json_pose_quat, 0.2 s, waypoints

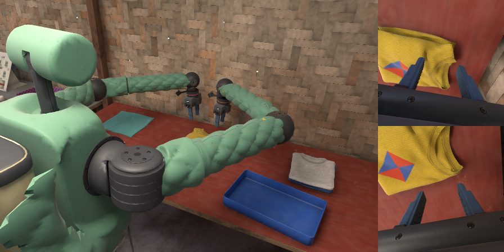R 944 -120 910, 0 9 -100, 100 -5 0, 58. L 950 38 910, 0 -9 -100, 100 -6 0, 58. Base. Camera -329 -599 1644, 77 40 -49, 47 -89 0
{"right": {"position": [0.944, -0.120, 0.910], "rotation": [0.030, -0.726, -0.687, -0.031], "gripper": 0.058}, "left": {"position": [0.950, 0.038, 0.910], "rotation": [0.032, 0.727, 0.685, -0.033], "gripper": 0.058}, "base": [0.000, 0.000, 0.000]}

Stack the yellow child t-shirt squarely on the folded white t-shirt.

{"right": {"position": [0.934, -0.116, 0.879], "gripper": 0.056}, "left": {"position": [0.939, 0.035, 0.880], "gripper": 0.056}}
